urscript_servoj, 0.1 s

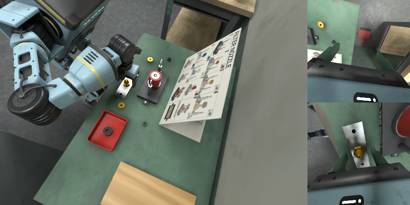R joints 135 46 -89 121 -81 93 -18, 445 -182 38, 0 0 -100, 100 4 0, 70. L joints 158 43 -95 100 -63 103 -122, 487 221 197, 0 0 -100, 0 100 0, 110. Torso joints 266. Base. Camera 674 -513 650, -10 43 -90, 90 43 10
servoj([2.3501, 0.8050, -1.5472, 2.1077, -1.4080, 1.6274, -0.3060]) # right
rq_move(93) # right
servoj([2.7657, 0.7578, -1.6575, 1.7407, -1.1040, 1.7999, -2.1208]) # left
rq_move(0) # left
set_torso([0.266])
set_base([0.000, 0.000, 0.0000])

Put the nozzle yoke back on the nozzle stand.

servoj([2.3113, 0.8089, -1.5659, 2.1198, -1.4558, 1.6002, -0.3021]) # right
set_base([0.000, 0.000, 0.0001])
